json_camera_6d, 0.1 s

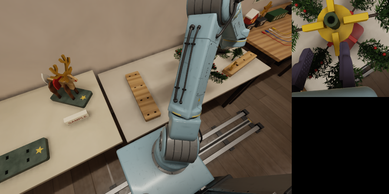R 378 -267 755, 1 -8 100, 100 -2 -1, 44. Base. Camera 811, 0 -55 -83
{"arm": {"position": [0.378, -0.267, 0.755], "rotation": [-0.018, -0.997, -0.080, 1.000, -0.017, -0.014], "gripper": 0.044}, "base": [0.000, 0.000, 0.000]}

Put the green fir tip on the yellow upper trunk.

{"arm": {"position": [0.378, -0.267, 0.756], "rotation": [-0.019, -0.997, -0.079, 1.000, -0.018, -0.014], "gripper": 0.044}, "base": [0.000, -0.005, 0.000]}
